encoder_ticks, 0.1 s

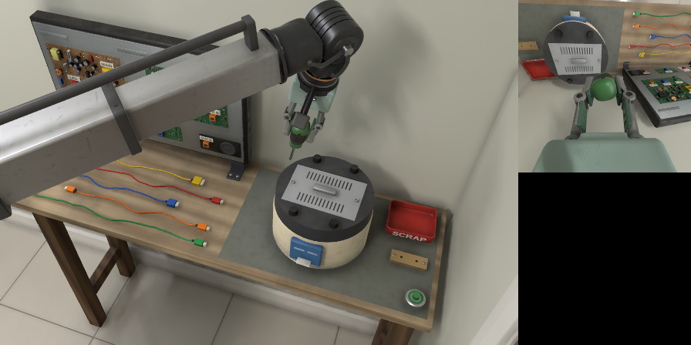R joints 43 97 167 206 11 -102 134, 670 -519 339, 6 19 -98, -10 98 18, 32. Torso joints 707. Base. Camera -15 -709 986, 63 25 -73, 37 -93 0
2536,3155,167,206,2170,890,3568,32,707,0,0,2048

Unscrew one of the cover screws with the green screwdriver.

2459,3148,197,235,1981,784,3741,0,707,0,0,2048
